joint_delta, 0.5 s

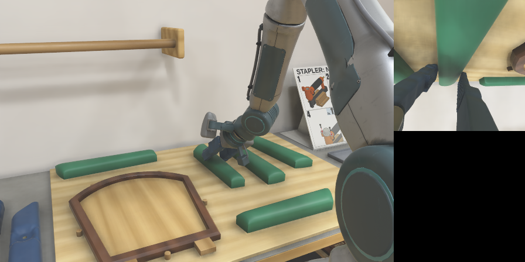R joints 0 44 111 -55 -30 48, 688 108 49, 62 42 -66, -32 91 27, 45. Torso joints 129. Base. Camera -205 245 446, 94 -11 -34, -11 -99 0

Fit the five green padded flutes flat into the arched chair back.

R499500499499501501490 B500500500
